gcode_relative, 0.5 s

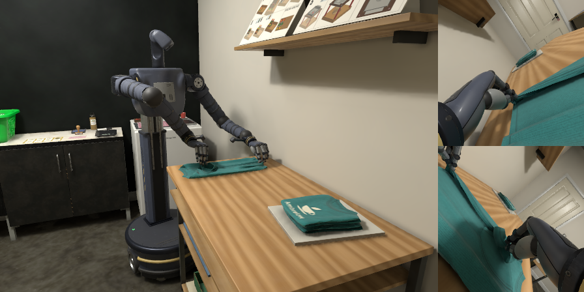R 493 33 851, 51 -12 -85, 86 16 49, 0, tips 14 39 124, 22 49 125, 3 47 126, -12 47 121, -28 49 109. L 604 311 837, 59 -15 -79, -78 15 -61, 0, tips 13 -52 121, 22 -49 125, 1 -50 126, -12 -47 122, -28 -49 109. Base. Camera 1651 -671 1300, -80 55 -26, 57 82 -1

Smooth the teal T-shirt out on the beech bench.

T1 G91 G1 X-9.6 Y2.6 Z-7.4 A-0.5 B-1.4 C0.0 S0.0
T2 G91 G1 X-3.1 Y0.8 Z-2.1 A-0.2 B-1.1 C0.0 S0.0
